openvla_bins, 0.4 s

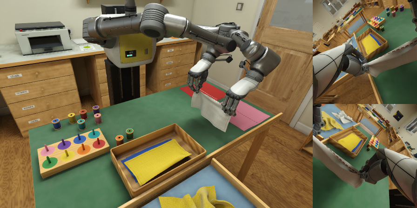R 201 -72 895, -3 84 55, -84 27 -47, 0, tips 17 41 133, 26 52 135, 6 51 135, -11 51 131. L 311 26 754, -4 84 54, 84 -27 47, 0, tips 19 -52 132, 24 -68 133, 6 -58 138, -11 -58 131. Base. Camera 1360, 4 -84 -55

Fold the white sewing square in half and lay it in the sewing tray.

117 126 120 129 119 123 0 128 128 128 128 128 128 128 128 128 128 128 128 124 124 124 130 119 123 0 128 128 128 128 128 128 128 128 128 128 128 128 128 128 128
